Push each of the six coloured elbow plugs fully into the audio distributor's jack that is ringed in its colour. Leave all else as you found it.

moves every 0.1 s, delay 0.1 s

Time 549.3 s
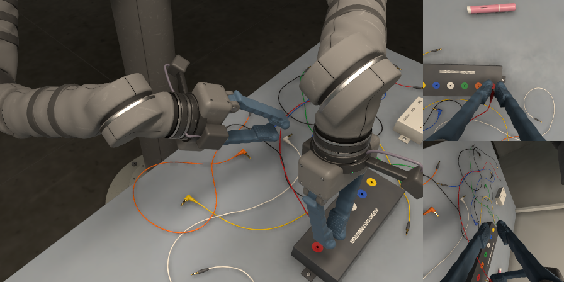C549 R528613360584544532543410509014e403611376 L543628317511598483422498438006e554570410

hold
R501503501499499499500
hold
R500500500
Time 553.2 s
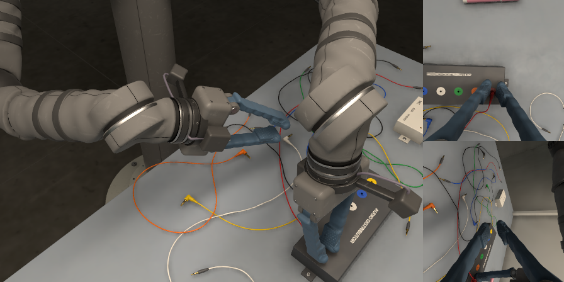C549 R529615360585542532540409515014e404614378 L543638317511598482422497437011e553575410

L501494501
L501485503
R502500498500499500500 L503474511501500500500
R503499495500498500500 L505469522502501501500
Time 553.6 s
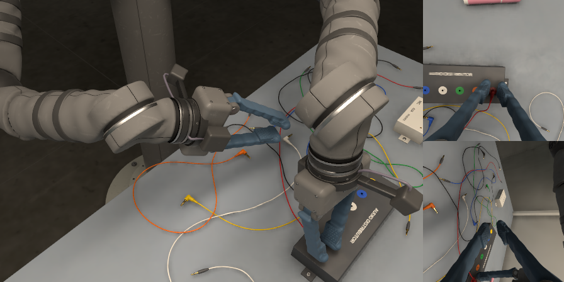C549 R529615360585542533540409515014e404614378 L543636317511598482422497437014e554574411

R506499490500495500500 L510474538505503502500
R509499486499493501500 L513484551507506504500
R511499482499492501500 L515498558510508505500
R512499480499491501500 L515509559511509505500
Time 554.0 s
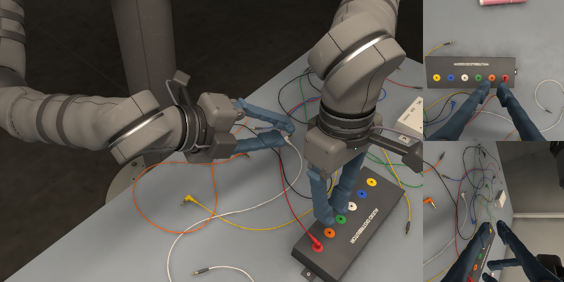C549 R530615357583542537539409517014e409611376 L546626329508599486420498440014e566572417

R512500479500491500500 L514517556511508505500
R513500479500491500500 L512522550510507505500
R513501480500492500500 L509524539508505504500
R512502481500493500500 L506524528506504503500
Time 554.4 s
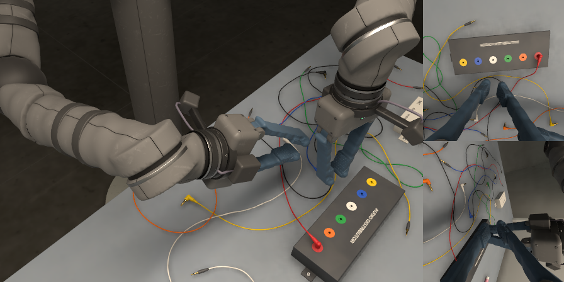C549 R535615350578543546537410522014e421602372 L551631349502600496415500448014e579576429

R509504484500495500500 L504520516
R507506488500496500500 L502514508
R504506493
R502505497
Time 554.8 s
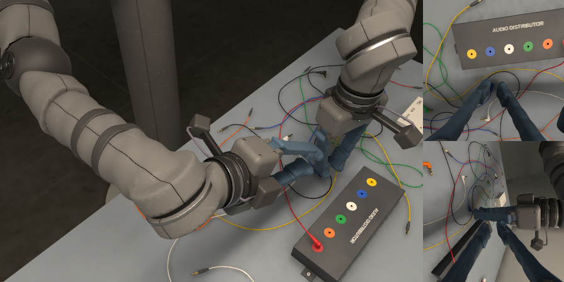C549 R539616344574542553534409524014e434592371 L552638357499600501413500451014e582579434

R501503499
hold
hold
hold
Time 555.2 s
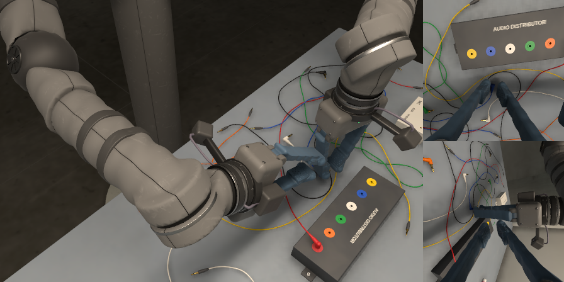C549 R539617343573542553534409524014e436590371 L552639357499600501413500451014e582580434

L498503503
L495505507500501500500
L494508510
L493509511500502500500
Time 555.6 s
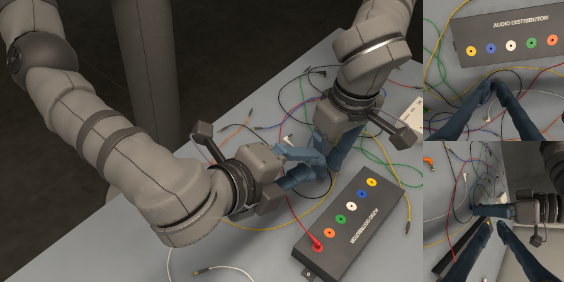C549 R539617343573542553534409525014e436591371 L551640358499600501413500451014e583580435

L495509508
L497507505
L499507502
L500507501
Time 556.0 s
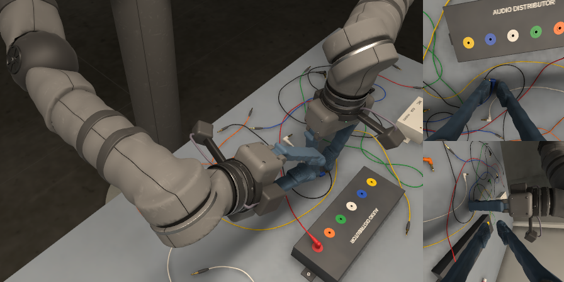C549 R539617343573542553534409525014e436591371 L550643361499600501412500453014e584582437

L500507501
L500506500
hold
hold
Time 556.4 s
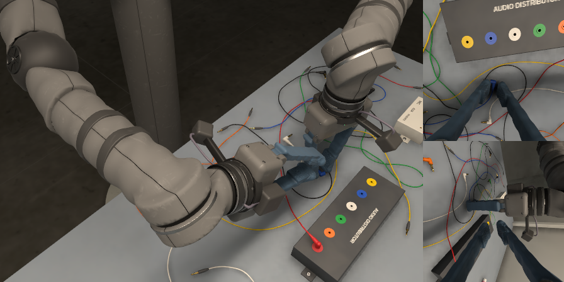C549 R539617343573542553534409525014e436591371 L550645361499600501412500453014e583583437

hold
hold
hold
L500503500
L500503499
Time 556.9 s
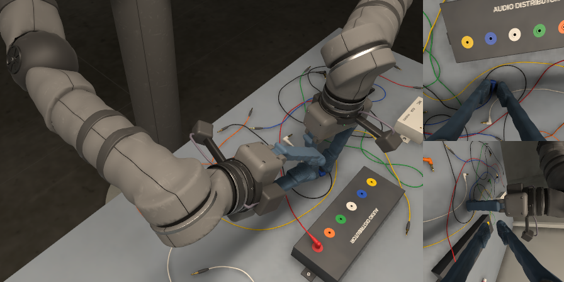C549 R539617343573542553534409525014e436591371 L550645361499600501412500453014e583583437

L501503498
hold
L501500498
L500497500
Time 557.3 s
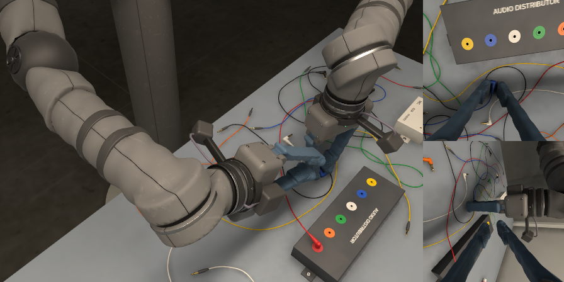C549 R539617343573542553534409525014e436591371 L550645361499600501412500453014e583583437

L498497503
L496499507500500500495
L497503506
L498506503
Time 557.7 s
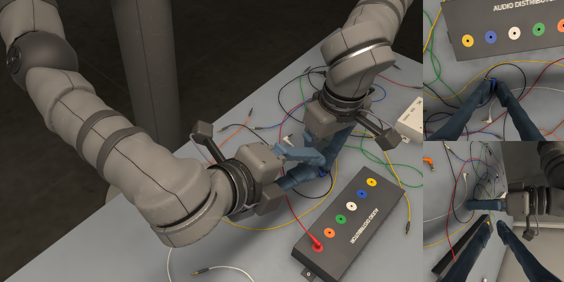C549 R539617343573542553534409525014e436591371 L549644362499600501412500453014e584583437

L500506501
L500504500
L500503500
L500503500
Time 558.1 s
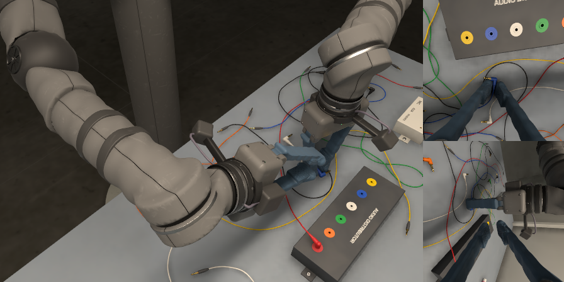C549 R539617343573542553534409525014e436591371 L549646363499600501412500453008e584583438

L500503500500500501492
hold
hold
L499501500500500500500
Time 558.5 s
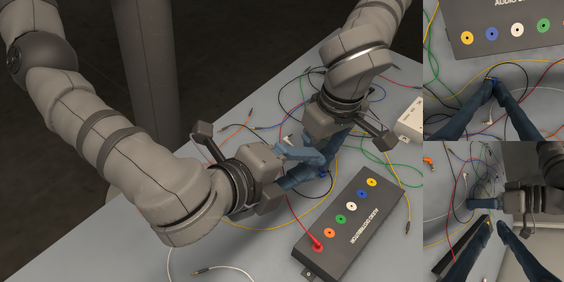C549 R539617343573542553534409525014e436591371 L549646363499600501412500453005e584584438

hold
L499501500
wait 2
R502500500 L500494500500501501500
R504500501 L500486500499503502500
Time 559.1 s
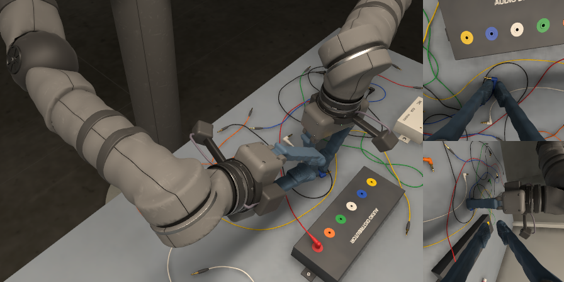C549 R539617343573542553534409525014e436591371 L549646363499600501412500453004e584584438

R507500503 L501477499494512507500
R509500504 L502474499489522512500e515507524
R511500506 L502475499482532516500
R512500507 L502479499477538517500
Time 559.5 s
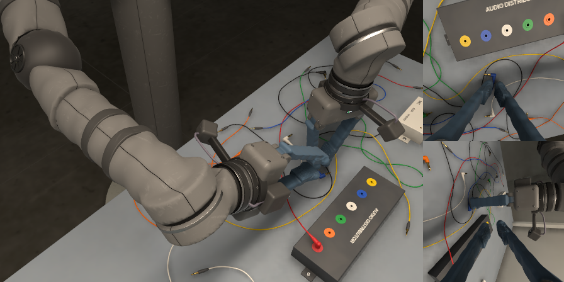C549 R541617344573542553534409525014e438590372 L549639362491600496407490465003e587583442

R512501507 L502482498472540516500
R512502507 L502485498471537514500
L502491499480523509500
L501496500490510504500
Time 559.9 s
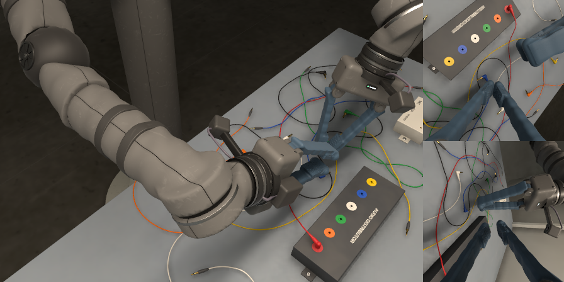C549 R545617346573542553534409525014e441590373 L550633362468592478405470512000e592592457

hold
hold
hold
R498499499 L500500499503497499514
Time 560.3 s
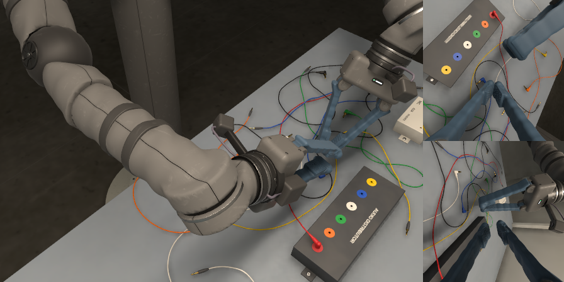C549 R547618347573542553534409525014e441590373 L550631362459587471410467529000e592594460

R496499498 L501499498507493497500
R493498496 L501500496512486495500
R490497494 L502503494516480492500
R487496493 L502506492520475490500
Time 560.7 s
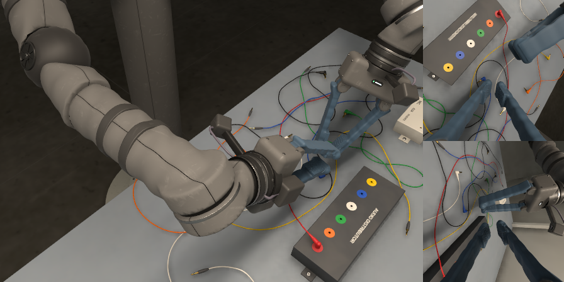C549 R546617347573542553534409525014e440590373 L550631361463589474408468522009e592591457

R486496492 L503507492521471488500
R485497491 L503508492520470486500
R486498492 L503509492517472485500
R489499494 L503510493513476487500
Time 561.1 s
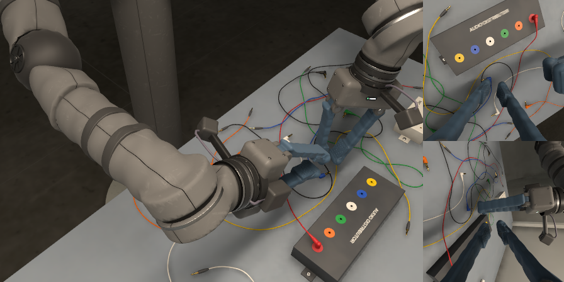C549 R540616343574542553534409525014e437590371 L551634358483598490404481480014e588583443

R491501495 L502511494509481489500
R495502497 L502510496505489493500
R497502498 L500508498502495497500
L500504499501498499500
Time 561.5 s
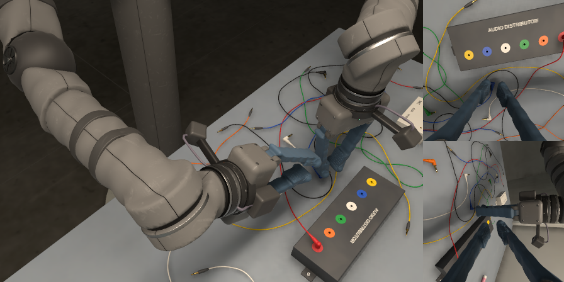C549 R537616341573542553534409525014e435590370 L552638356498600501411499455014e582578434

L500502500
hold
hold
L498502504
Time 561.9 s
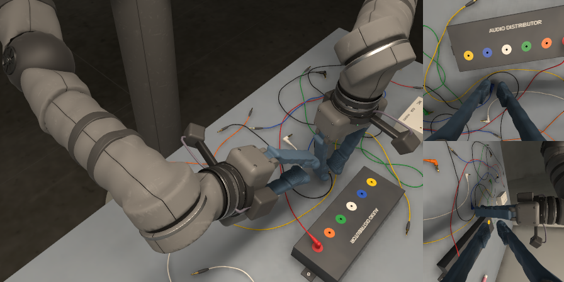C549 R537616341573542553534409524014e435590370 L552639356499600502412500453014e582578433

L496505507500501500500
L495508511
L495510511
L496509509
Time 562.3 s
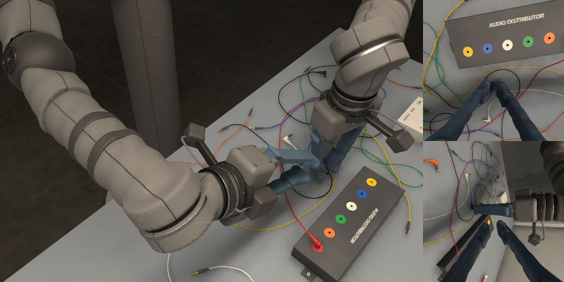C549 R537616341573542553534409525014e435590370 L551640358499600502411500454014e582579434

L497507505
L499506502
L500507501
L500507500
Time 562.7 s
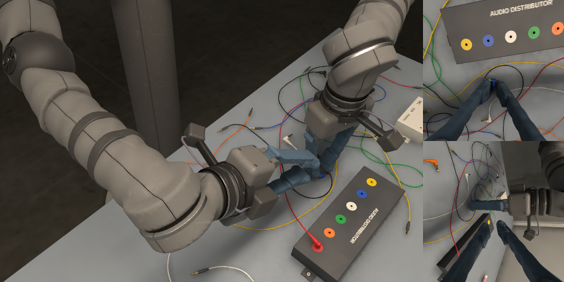C549 R537616341573542553534409525014e435590370 L550643360499600502411500454014e583581436

L500506500
L500504499
L500503498
L500503497
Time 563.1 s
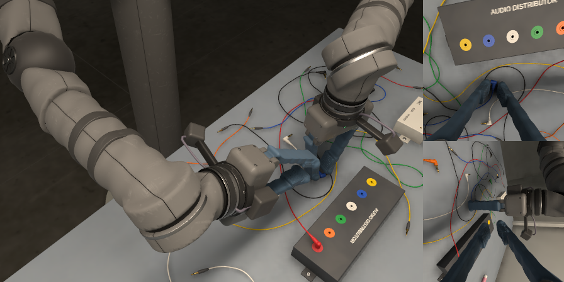C549 R537616341573542553534409525014e435590370 L550645360500600502411500454014e583582436

R500501500 L500502498
L500499498
L500497499
L498497503e501502503
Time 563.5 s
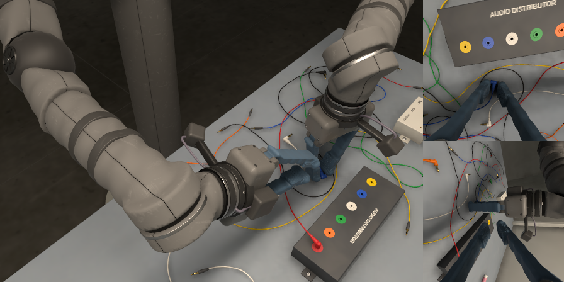C549 R537616341573542553534409525014e435590371 L550645360500600502411501454014e583582435

L496499508500500500495
L496503508
L498506504
L500505501
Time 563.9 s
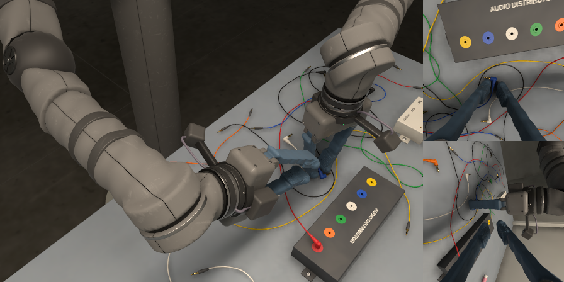C549 R537616341573542553534409525014e435590371 L549644361499600502411500454009e583582437

L500504500
hold
L500502500
hold
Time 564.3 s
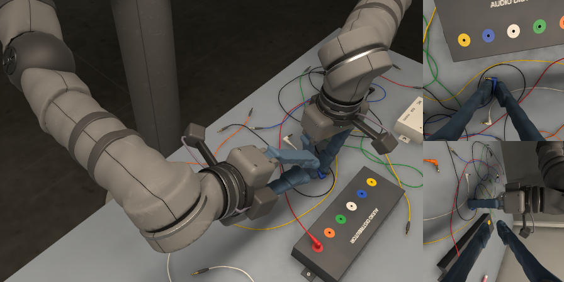C549 R537616341573542553534409525014e435590371 L549646362499600502411500454008e583583437

L500501500500500500492
hold
hold
hold
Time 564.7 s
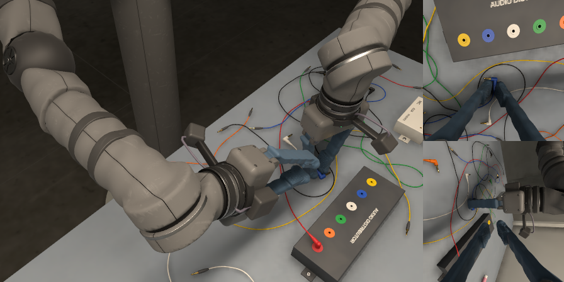C549 R537616341573542553534409525014e435590371 L549646362499600502411500454006e583583437

hold
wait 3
R502500500 L501493500499501501500
R504500501 L501485500498504502500
R508500503 L501477499494512507500
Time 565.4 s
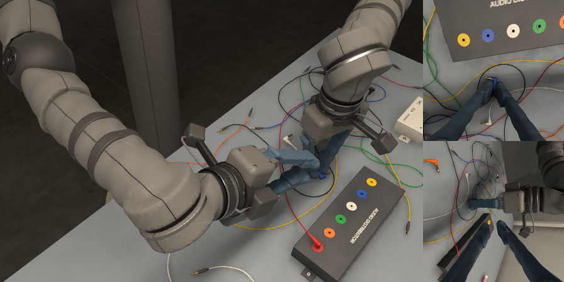C549 R537616341573542553534409524014e435590371 L549646362499600502411500454005e583583437

R511500505 L501475499489522512500
R513501506 L501476499483531516500
R515501507 L501479500477537518500
R515502508 L501482499472539517500
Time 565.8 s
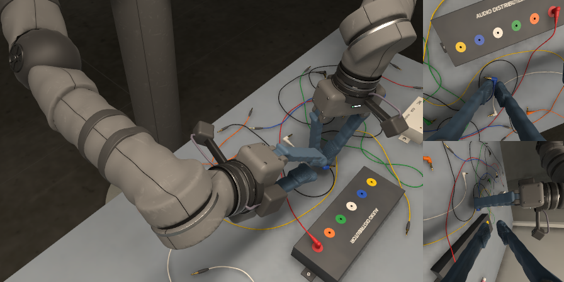C549 R540617343573542553534409524014e438589371 L549637361486599491404484478005e588584444

R515503509 L502484499468539515500e508531546
R514503509 L501486498465537513500e503534544
R513503510 L501487499463535511500e498534540
R512504510 L502489499462531508500
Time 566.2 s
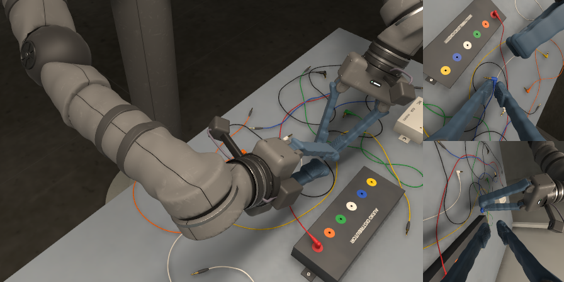C549 R546617346573542553534409524014e441589373 L549631361457585470412468534005e592594461

R510505510 L502490499463527506500
R508504509 L502492499467521504500
R506504508 L501494500473516503500
R504503505 L500497500481510502500
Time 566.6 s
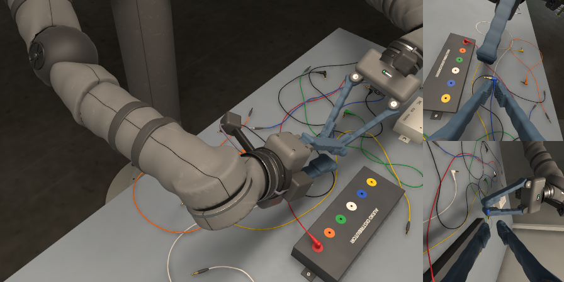C549 R549619349573542553534409525014e443591375 L550627361439566456431483571005e590605472

R502502503 L500498500488506501500
hold
R500500501
hold
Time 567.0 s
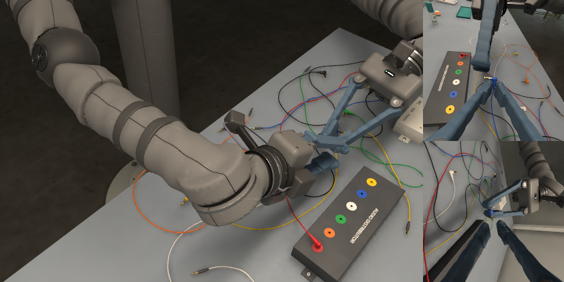C549 R551620351573542553534409525014e443592375 L551626361432553450441500581005e587610474

hold
hold
R501501501496500505500
R502502503493500510500
R505503506490499514500
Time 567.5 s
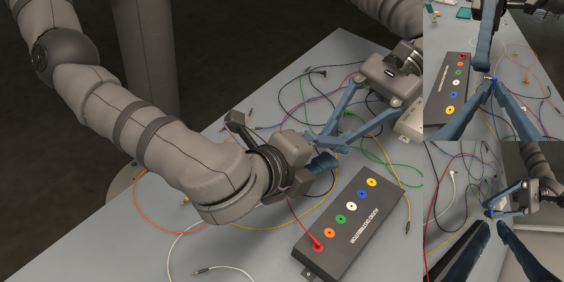C549 R551620351573544553536410526014e443592375 L550626361432553450441500581005e587610474

R507506510490499515500
R507506510493499511500
R505505508
R503503504
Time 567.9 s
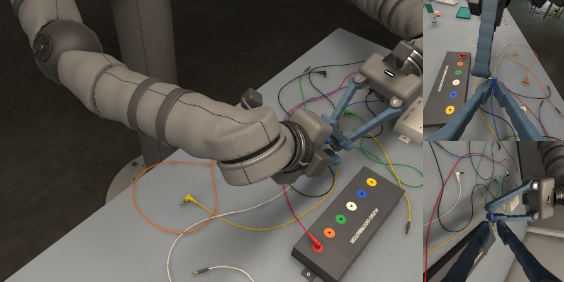C549 R553621354564560548548420535014e446588375 L550626361432553450441500581005e587610474

R502501503499500500486
hold
R500500500500500500500
hold
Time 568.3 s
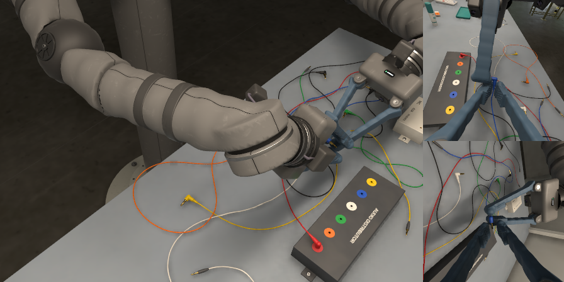C549 R554622356563563546551422537014e446588375 L550626361432553450441500581005e587610474

hold
hold
L500500500500500500510
L500501500500500500504
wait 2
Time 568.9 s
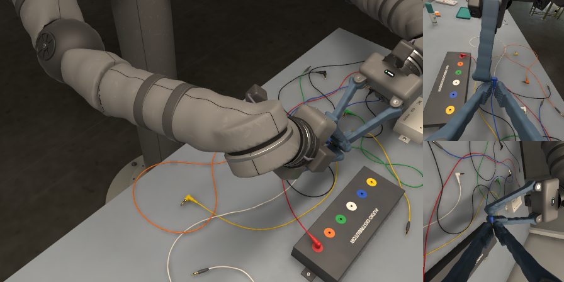C549 R554622355563563547551422537002e446588375 L550626361432553450441500581005e587610474

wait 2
L500500500
L503499502
L507499505
L511499508
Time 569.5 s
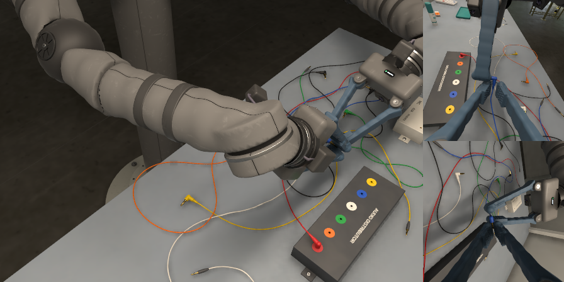C549 R554622355563562547551422537002e446588375 L551626361432553450441500581010e587610475

L513498509500500500504
R499501499503504502500e495499497 L511495507500500499500
R498502499507508504500 L506492505502501497500
R497503499514514507500 L500488501506501492500
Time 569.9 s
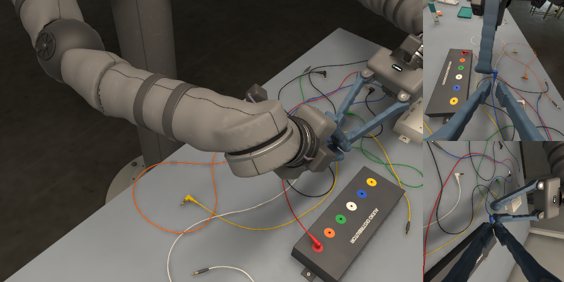C549 R554622355563562547551422536002e446588375 L554625364432553450441500581010e589608478

R496505499520519510500 L496486498511501486500
R495506499525523513500 L493485495514500481500
R494506500528526515500 L493486495516500478500
R493506501530527515500 L494489495514500480500
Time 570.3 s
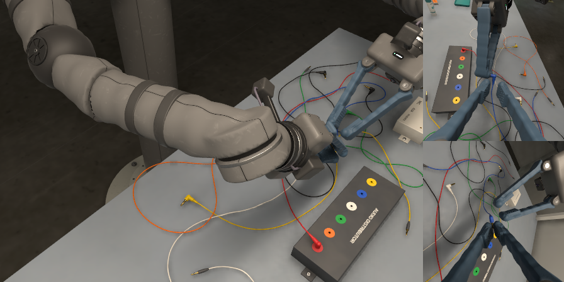C549 R552624355566560546565425505002e442590374 L554621364440568458442500581014e593600471

R493506503531527515500 L495492496512500483500
R493506503532527515500 L496497497508500489500
R494505505532526515500 L497499497505500494500
R494504505531524515500e481507496 L498501499502500497500
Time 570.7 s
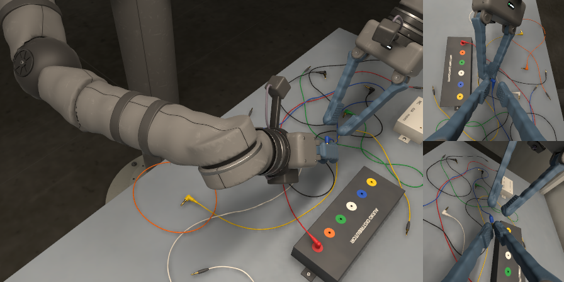C549 R550626356570555545571446455002e435595373 L552617362457585469441500581014e594590460

R495503505529522513500
R496502505525518511500 L499500500
R497501505521514509500
R498500504514510506500
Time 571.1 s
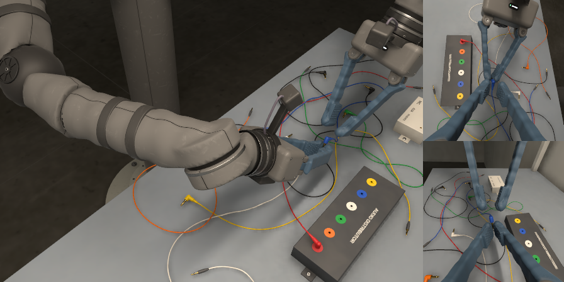C549 R548627357573552544561477424002e428598372 L551618362460587471441500581014e594589458

R499500502509506504500
hold
hold
hold
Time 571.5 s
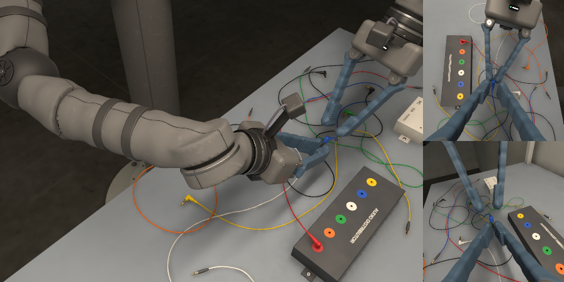C549 R548627359575550544552496415002e426599372 L551617362459587471441500581014e594589458

L499504499500498502500
R500500500 L497507497501496503500
L495512496501496503500
L494513495e494512498
